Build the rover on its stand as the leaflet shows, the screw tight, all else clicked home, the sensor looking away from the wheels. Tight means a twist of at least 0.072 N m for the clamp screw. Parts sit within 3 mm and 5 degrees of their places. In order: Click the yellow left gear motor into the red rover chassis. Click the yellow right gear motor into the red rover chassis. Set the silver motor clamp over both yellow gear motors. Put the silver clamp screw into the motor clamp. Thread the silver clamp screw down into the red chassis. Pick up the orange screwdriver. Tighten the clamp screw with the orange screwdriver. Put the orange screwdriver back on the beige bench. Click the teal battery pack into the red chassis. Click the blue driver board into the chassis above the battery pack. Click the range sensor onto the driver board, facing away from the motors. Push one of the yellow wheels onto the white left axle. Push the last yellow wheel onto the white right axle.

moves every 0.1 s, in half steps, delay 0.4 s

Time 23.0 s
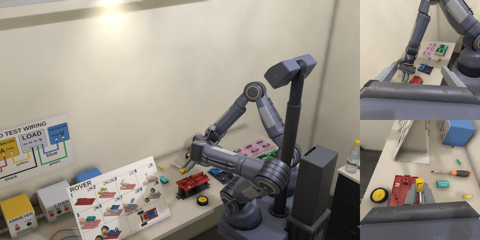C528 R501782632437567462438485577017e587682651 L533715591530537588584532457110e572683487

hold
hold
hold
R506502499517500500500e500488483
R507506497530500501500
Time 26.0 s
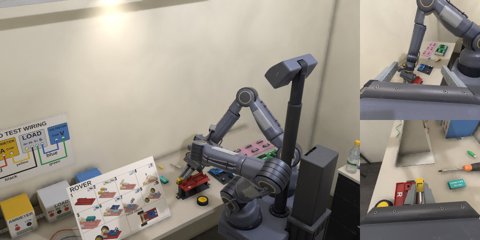C528 R497792626437564457444500583017e579690656 L533715591530537588584532457110e572683487

R503500499500500500510
R503498499500500500505
hold
hold
hold
hold
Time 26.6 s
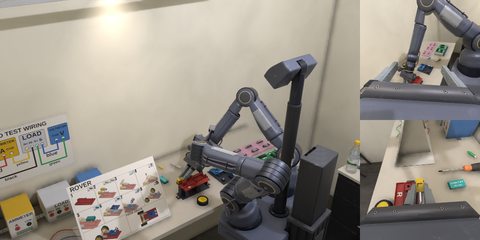C528 R497791626437564456444501583017e579690656 L533715591530537588584532457110e572683487

hold
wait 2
R503474499 L525506517485502504460
R505450503 L544510535468504507460
R515432520 L554512542463506508460
R525426541 L553514543464506507500
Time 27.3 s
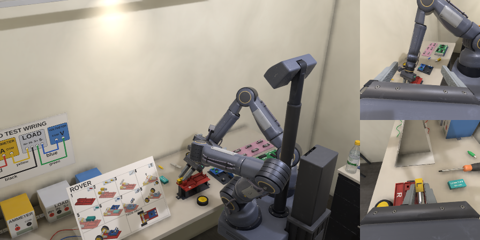C528 R497791626437564457444500583022e579690656 L533715591530537588584532457110e572683487

R536428561 L551516542467506506460
R544432571 L551518542467508506460
R547432580 L554524544462510506460
R547432580 L556530546462510503474
R545432579 L555534547466512501500
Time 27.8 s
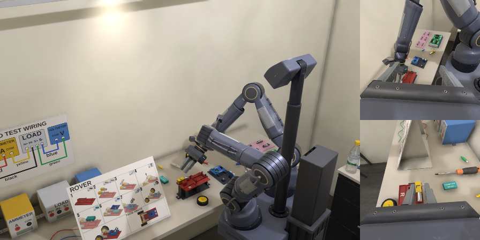C528 R500778631437564457444500583022e587681651 L542718599531560574581525447093e569678492

R546432578 L557536548468514500500
R543438573 L554540549472516498500
R540442569 L556542550475518495500e342506629
R540440569 L555550554476520493500e363522651
R543436573 L557562558478522493500
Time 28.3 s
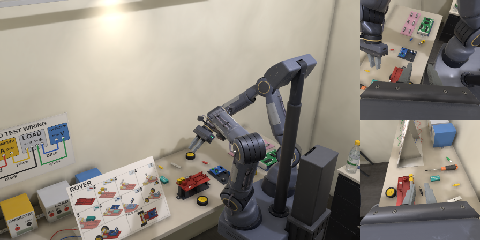C528 R511760651437564457444500583022e602673649 L556725611533582547575508434038e552668508

R546434575 L557570558484526492500
R546434575 L553574558491526489500
R535448555 L548578557496528488500
R516476526 L544580556502528487500
L540580554506528487500e479572609
